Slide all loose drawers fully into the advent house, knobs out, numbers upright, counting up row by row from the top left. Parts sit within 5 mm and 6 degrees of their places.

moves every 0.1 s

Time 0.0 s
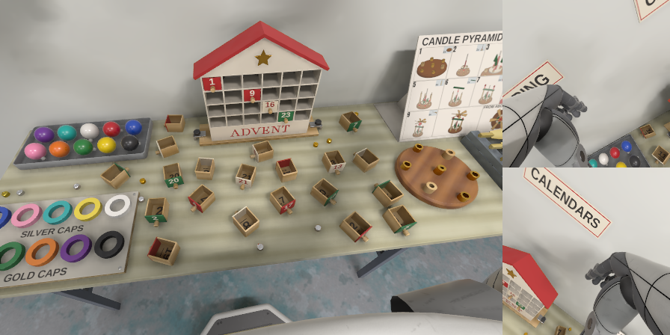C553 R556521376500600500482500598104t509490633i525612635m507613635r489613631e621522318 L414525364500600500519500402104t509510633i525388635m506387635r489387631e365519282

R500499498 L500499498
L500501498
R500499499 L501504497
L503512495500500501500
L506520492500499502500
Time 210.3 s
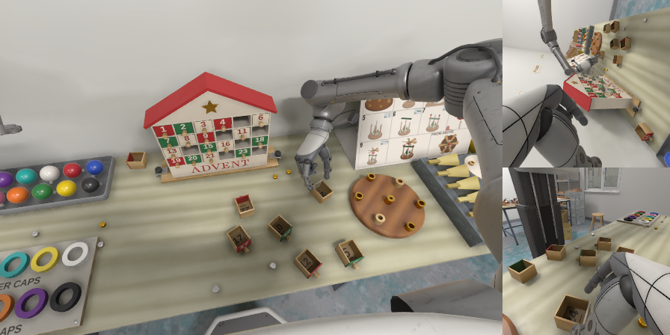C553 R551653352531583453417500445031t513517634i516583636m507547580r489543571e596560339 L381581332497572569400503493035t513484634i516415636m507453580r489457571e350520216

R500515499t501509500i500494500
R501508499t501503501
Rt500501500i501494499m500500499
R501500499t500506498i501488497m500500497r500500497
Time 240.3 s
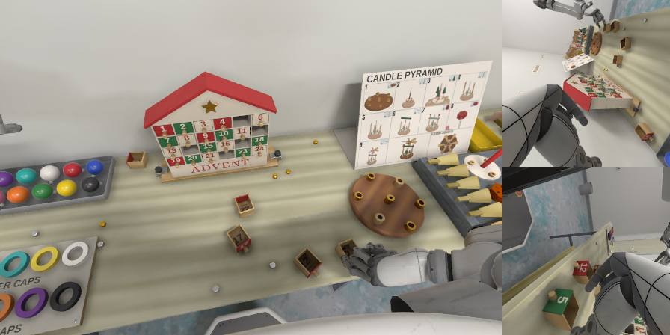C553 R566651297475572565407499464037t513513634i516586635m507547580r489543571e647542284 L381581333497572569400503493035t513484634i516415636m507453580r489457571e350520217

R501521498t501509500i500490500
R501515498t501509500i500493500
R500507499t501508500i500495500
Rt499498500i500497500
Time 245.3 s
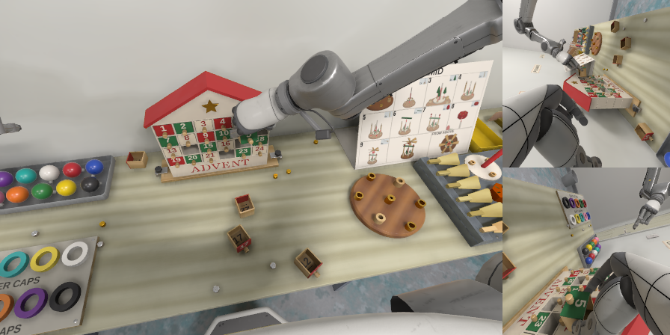C553 R498606358482583553405500467025t514521634i517576636m507548567r489547560e601515331 L381580332497572569400503493035t513484634i516415636m507453580r489457571e351520216

R501499505
R502498503500501501500
R502497502501502501500
R500499501505505502500
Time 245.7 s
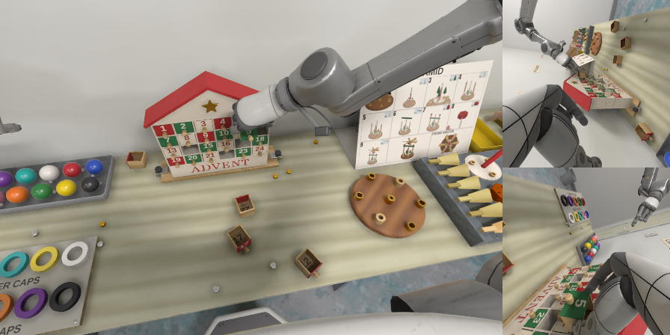C553 R498606360482583553405499469025t514521634i517576636m507548567r489547560e602516331 L381580332497572569400503493035t513484634i516415636m507453580r489457571e351520216

R497501500508508502500
R496504499510510503500
R496504500510510503500e486507510
R497503502507507502500e488506508
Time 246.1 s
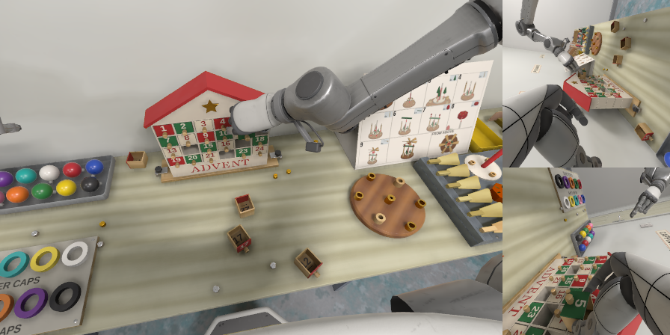C553 R497607361486576563402499479025t514521634i517576636m507548567r489547560e599518334 L381580332497572569400503493035t513484634i516415636m507453580r489457571e351520216

R497501505505504501500
R498502508
R499500511
R499500512
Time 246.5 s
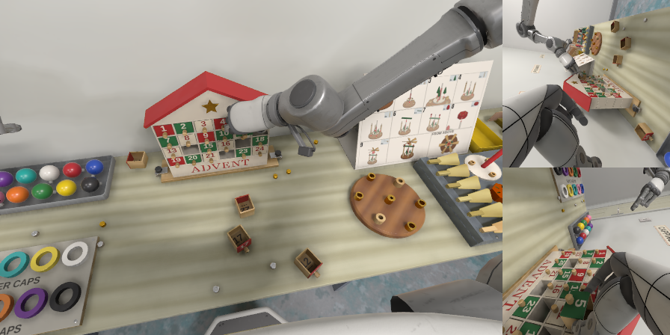C553 R495608365488572568401499484025t514521634i517576636m507548567r489547560e597520335 L381580332497572569400503493035t513484634i516415636m507453580r489457571e351520216

R499499510
R500499506
hold
hold
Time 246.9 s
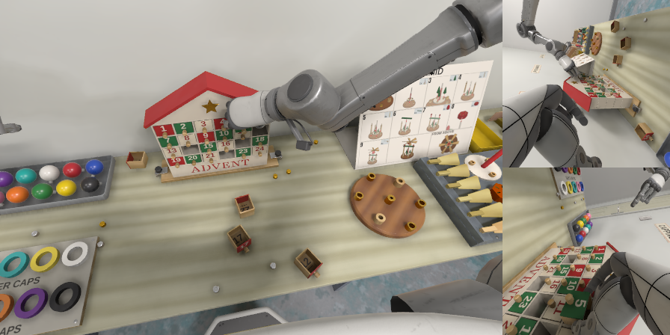C553 R495608368488572568401499484025t514521634i517576636m507548567r489547560e596520335 L381580332497572569400503493035t513484634i516415636m507453580r489457571e351520216

hold
Rt501507499i500493499
R501500499t500500501i500499500
Rt500499500i500501500
hold
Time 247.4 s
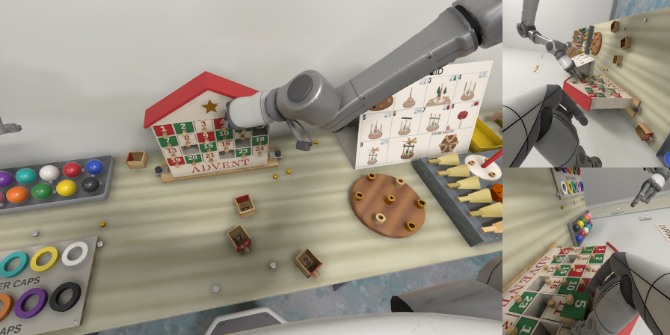C553 R495608368488572568401499484027t513519635i516577636m507548567r489547560e596520335 L381580332497572569400503493035t513484634i516415636m507453580r489457571e351520216

Rt500500499i500501500
Rt500499500i500501500
Rt499495500i500505500m500500501
Rt499496500i500506500m500499506r500498505
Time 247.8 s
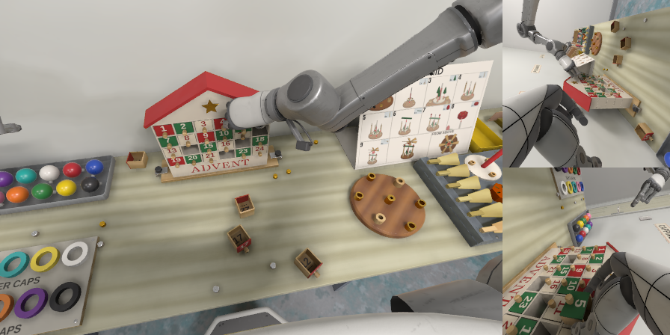C553 R495608368488572568401499484030t513517634i516580636m507548568r489547560e596520335 L381580332497572569400503493035t513484634i516415636m507453580r489457571e351520216

Rt500498500m500498508
Rt500501500m500498508r500499506
R502499496t500501500i500502500m500500506r500499506
R503499491m500501505r500499505
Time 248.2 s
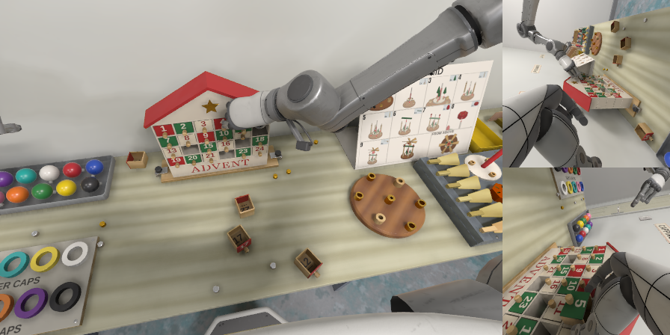C553 R495608367488572568401499484033t513516634i516585636m507546577r489545567e596520335 L381580332497572569400503493035t513484634i516415636m507453580r489457571e351520216

R504500484r500499504
R505501478r500499502
R508504478e502501499
R511507484
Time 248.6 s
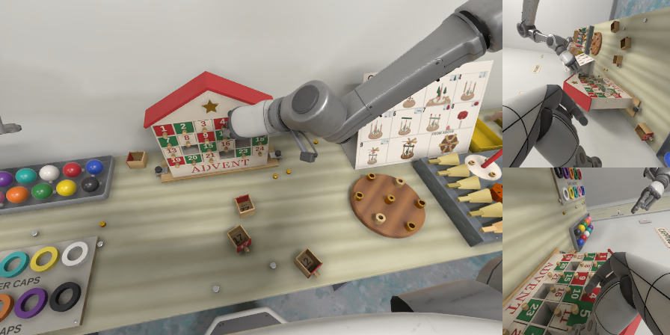C553 R496609360488572568401499484034t513516634i516586636m507547580r489543571e597520335 L381580332498572569400503493035t513484634i516415636m507453580r489457571e351520216

R515508492
R520508498
R520506502
R516503505
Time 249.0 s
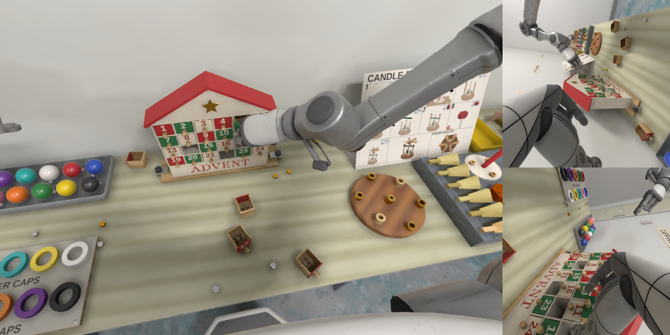C553 R503612359488572569401499484034t513516634i516586636m507547580r489543571e604523332 L381580332498572569400503493035t513484634i516415636m507453580r489457571e351520216

R508500507
R502499510
R499499511
R498499512
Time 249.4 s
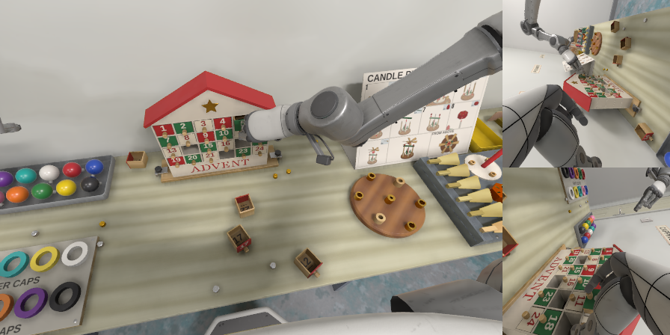C553 R505612363488572568401499484034t513516634i516586636m507547580r489543571e606524331 L381580332497572569400503493035t513484634i516415636m507453580r489457571e351520216

R499499511
R500499510
R500499506
R500499503
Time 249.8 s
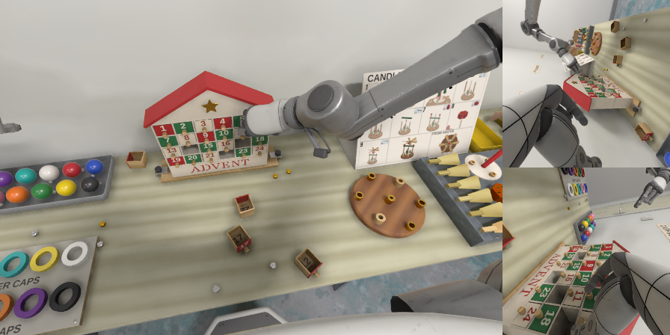C553 R504612366488572568401499484034t513516634i517585636m507547580r489543571e605525332 L381580332497572569400503493035t513484634i516415636m507453580r489457571e350520216

hold
hold
R502499496t499498500i498503499e497496501
R503497490i498504499e497493500
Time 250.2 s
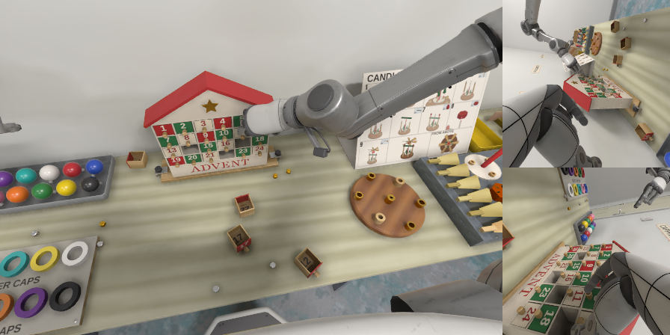C553 R504612366488572568401499484035t513516634i517586636m507547580r489543571e605524332 L381580332497572569400503493035t513484634i516415636m507453580r489457571e350520216

R502492488e500491498
R503489488500500500500i500501500
R501492487499498500500
R500499484498496500500
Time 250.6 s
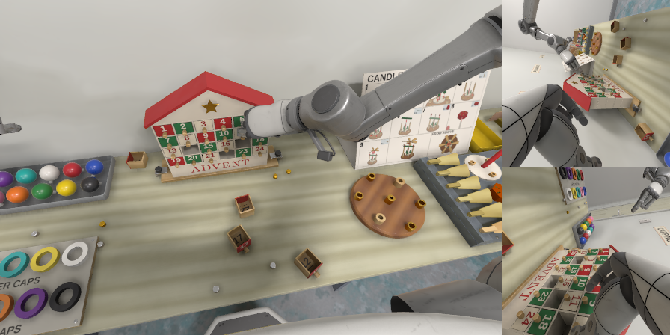C553 R504609362487572568401499483038t513514634i516589635m507547580r489543571e606521330 L381580332498572569400503493035t513484634i516415636m507453580r489457571e351520216

R498507477497493499500
R497512469496490499500
R496516460495486498500
R495518454495484498500
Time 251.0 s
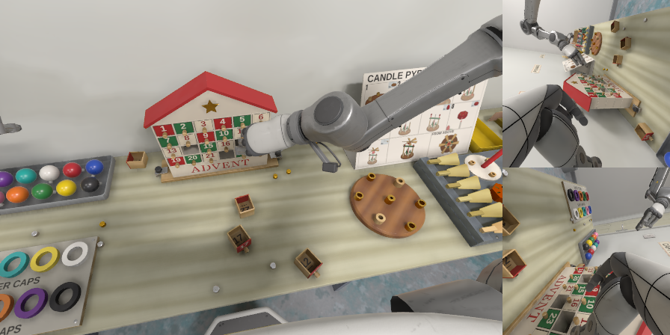C553 R502614349480576562405500470038t513514634i516588635m507547580r489543571e607524331 L381581332498572569400503493035t513484634i516415636m507453580r489457571e351520216

R494519451494484498500e493514507
R493519450494485498500
R493519450495486497500
R493520450496488497500
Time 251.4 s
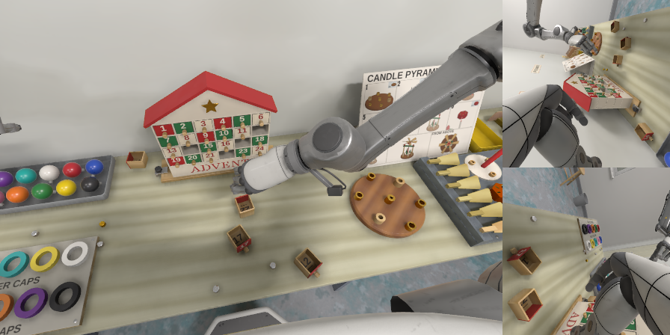C553 R499622329471581551413500450038t513514634i516588635m507547580r489543571e603530334 L381580332497572569400503493035t513484634i516415636m507453580r489457571e350520216

R493520451497491498500
R493521454498495499500e470521518
R495523463
R497524473499499500500
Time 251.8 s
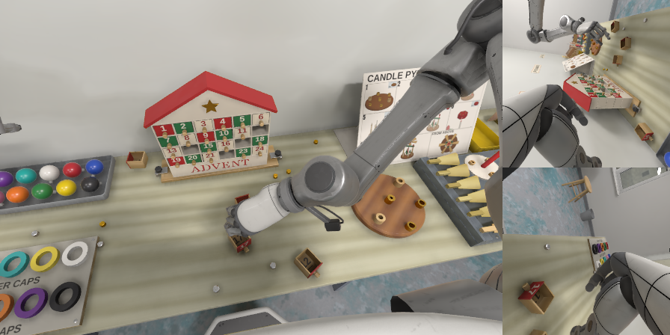C553 R496631311468583546418500443038t513514634i516588635m507547580r489543571e591539341 L381580332497572569400503493035t513484634i516415636m507453580r489457571e351520216

R499522484
R500518492
R501510497
hold
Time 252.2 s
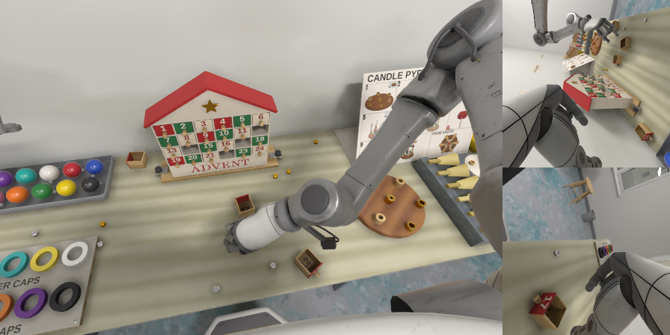C553 R495639307468583546418500443038t513514634i516588635m507547580r489543571e588548343 L381580332497572569400503493035t513484634i516415636m507453580r489457571e351520216

hold
hold
hold
R501506500
R501513500
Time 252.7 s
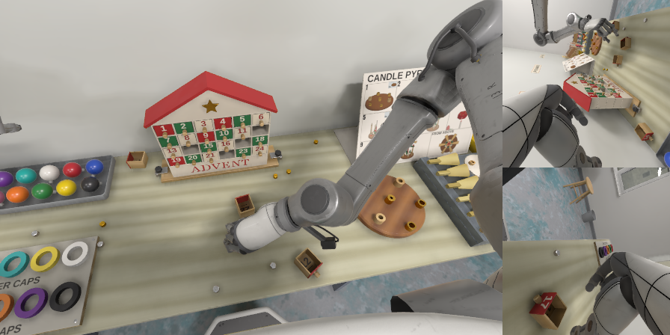C553 R495639307468583546418500443038t513514634i516588635m507547580r489543571e588549343 L381580332497572569400503493035t513484634i516415636m507453580r489457571e351520216

R501523500e497520500
R501529500i501498501
R501530499t501503500i501494500
R501527499t501507500i500491500
